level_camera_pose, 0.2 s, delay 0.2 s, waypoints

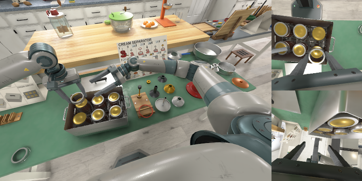R -228 442 362, -85 26 -46, 48 0 -88, 100. L -319 468 313, 0 100 0, -89 0 -46, 73. Base. Camera 653, 0 79 61, 100 0 0
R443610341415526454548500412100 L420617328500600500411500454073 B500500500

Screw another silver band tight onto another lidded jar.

R443610340415526454548500412100 L420618328500600500412500453063 B499500500
